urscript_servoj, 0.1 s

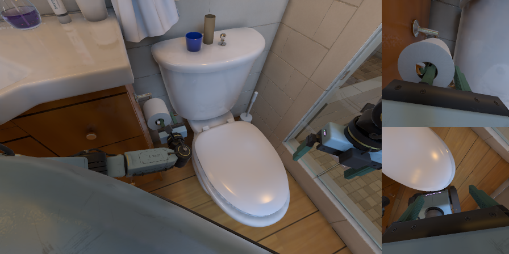R joints 64 48 -69 117 -105 99 -115, 389 -203 283, 0 0 -100, 0 -100 0, 110. L joints 18 24 -57 74 -61 -88 113, 483 328 123, 71 70 1, 70 -71 0, 40. Torso joints 82. Camera 90 31 671, 56 25 -79, 41 -91 0
servoj([1.1198, 0.8318, -1.1967, 2.0459, -1.8244, 1.7314, -2.0046]) # right
rq_move(0) # right
servoj([0.3154, 0.4249, -0.9948, 1.2923, -1.0579, -1.5286, 1.9757]) # left
rq_move(162) # left
set_torso([0.082])

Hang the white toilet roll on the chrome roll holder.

servoj([1.1204, 0.8307, -1.1970, 2.0473, -1.8247, 1.7327, -2.0023]) # right
servoj([0.3138, 0.4184, -0.9954, 1.2692, -1.0617, -1.5307, 1.9847]) # left
rq_move(148) # left
